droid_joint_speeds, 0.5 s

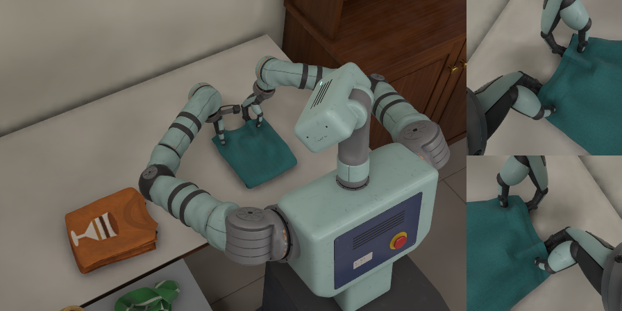R joints 74 37 -52 84 100 -99 67, 555 -62 20, -47 0 -88, 82 38 -43, 11, tips 13 30 102, 17 53 104, 4 56 104. L joints 78 37 -57 83 101 -95 67, 555 53 20, -47 0 -88, -82 38 44, 21, tips 13 -23 104, 17 -57 105, 3 -57 105. Torso joints 148. Base. Camera -353 551 1331, 51 -30 -80, -50 -87 1

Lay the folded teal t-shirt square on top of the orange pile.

[0.03, -0.02, -0.02, -0.10, 0.13, -0.06, -0.01, 1.00, 0.001, 0.013, -0.004, 0.000, -0.012, -0.004, 0.000, -0.007, -0.002, 0.02, -0.02, -0.02, -0.08, 0.12, -0.07, -0.01, 0.98, 0.001, -0.028, -0.008, 0.000, 0.013, -0.004, 0.000, 0.009, -0.003, 0.000, 0.000, 0.000, 0.000]
